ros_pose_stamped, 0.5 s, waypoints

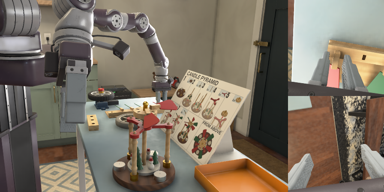R 323 -437 305, 15 -47 -87, 49 -73 48, 94. L 364 580 48, 5 -9 -99, -87 -49 0, 27. Base. Camera 512 -824 459, -17 95 -26, 98 18 2
right_pose: {position: {x: 0.3227, y: -0.4371, z: 0.3046}, orientation: {x: 0.930, y: 0.263, z: 0.009, w: 0.256}}
right_gripper: {position: 0.0939}
left_pose: {position: {x: 0.3641, y: 0.5796, z: 0.0476}, orientation: {x: 0.863, y: -0.503, z: 0.044, w: 0.027}}
left_gripper: {position: 0.0267}
base: {forward: 0.0000, left: 0.0000, turn_left: 0.000}

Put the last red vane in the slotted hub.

right_pose: {position: {x: 0.3226, y: -0.4371, z: 0.3046}, orientation: {x: 0.930, y: 0.263, z: 0.009, w: 0.255}}
right_gripper: {position: 0.0940}
left_pose: {position: {x: 0.3640, y: 0.5803, z: 0.0402}, orientation: {x: 0.863, y: -0.503, z: 0.044, w: 0.026}}
base: {forward: 0.0001, left: 0.0001, turn_left: -0.001}
